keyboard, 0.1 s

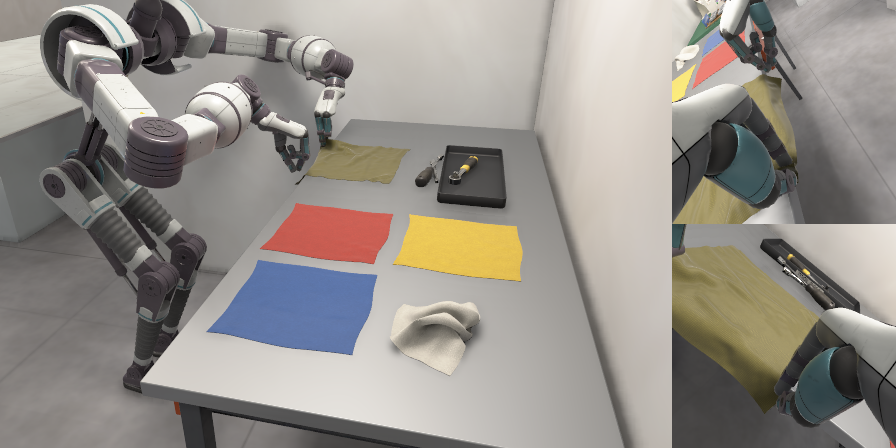R -117 550 1499, 11 99 -1, 99 -11 -6, 0, tips 16 50 152, 25 65 154, 9 55 87. L -37 550 1741, 0 100 -1, 17 1 98, 0, tips 22 -47 152, 25 -70 154, 9 -54 85. Base. Camera 1435, 0 44 90, 100 0 0

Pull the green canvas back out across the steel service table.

R> thumb -1 -2 0 index -1 2 0 middle 0 -1 1 L> w1 z9 thumb -1 4 0 index -1 -3 1 middle 1 0 -4
